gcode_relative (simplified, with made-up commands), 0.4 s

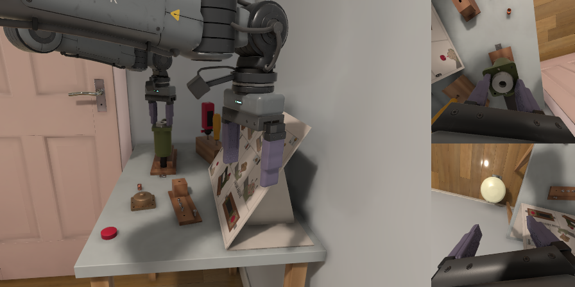R 253 -240 239, 0 0 -100, 0 100 0, 94. L 312 339 187, 0 0 -100, -63 78 0, 52. Base. Camera -11 -576 414, 49 82 -31, 86 -51 2

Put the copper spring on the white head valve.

T2 G91 G1 X-19.6 Y-18.9 Z19.4 A0.0 B0.0 C0.0 S29.8
